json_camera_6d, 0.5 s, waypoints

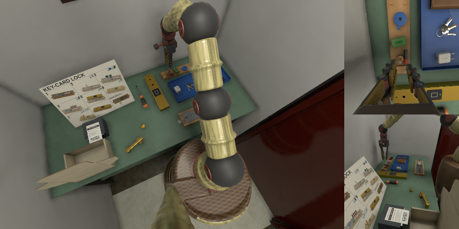R -18 -355 1021, 0 39 92, 41 84 -36, 22. Base. Camera 934, 0 -39 -92
{"arm": {"position": [-0.018, -0.355, 1.021], "rotation": [0.913, -0.376, 0.156, 0.407, 0.841, -0.356], "gripper": 0.022}, "base": [0.000, 0.000, 0.000]}

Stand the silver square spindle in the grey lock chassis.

{"arm": {"position": [-0.017, -0.336, 1.083], "rotation": [0.917, -0.368, 0.154, 0.399, 0.844, -0.359], "gripper": 0.022}, "base": [0.000, 0.000, 0.000]}
